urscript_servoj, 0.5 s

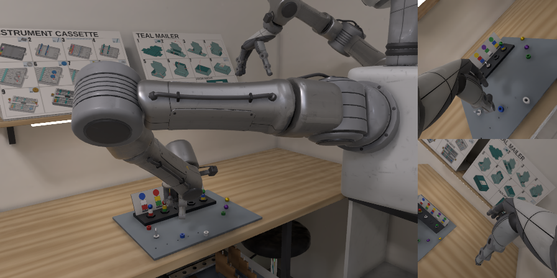R joints 102 65 -56 106 -95 97 -117, 545 -139 452, 0 0 -100, 100 0 0, 104, tips 9 -10 133, 25 112 135, 7 113 135, -11 113 131. L joints 76 77 -113 131 13 -35 84, 534 227 63, 3 -2 -100, -86 50 -4, 10, tips 17 -32 122, 18 -70 123, 7 -47 80, -11 -43 71. Torso joints 746. Base. Camera -158 824 497, 67 -70 -23, -73 -69 -2
servoj([1.7775, 1.1339, -0.9800, 1.8489, -1.6592, 1.6858, -2.0392]) # right
rq_move(0) # right
set_thumb([0.009, -0.010, 0.133]) # right
set_index([0.025, 0.112, 0.135]) # right
set_middle([0.007, 0.113, 0.135]) # right
set_ring([-0.011, 0.113, 0.131]) # right
servoj([1.3329, 1.3518, -1.9657, 2.2816, 0.2340, -0.6022, 1.4706]) # left
rq_move(230) # left
set_thumb([0.017, -0.032, 0.122]) # left
set_index([0.018, -0.070, 0.123]) # left
set_middle([0.007, -0.047, 0.080]) # left
set_ring([-0.011, -0.043, 0.071]) # left
set_torso([0.746])
set_base([0.000, 0.000, 0.0000])

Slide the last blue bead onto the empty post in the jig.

servoj([1.7777, 1.1334, -0.9806, 1.8487, -1.6602, 1.6860, -2.0393]) # right
servoj([1.2399, 1.4009, -1.9485, 2.3328, 0.1570, -0.6779, 1.5412]) # left
set_thumb([0.017, -0.031, 0.122]) # left
set_ring([-0.011, -0.044, 0.070]) # left
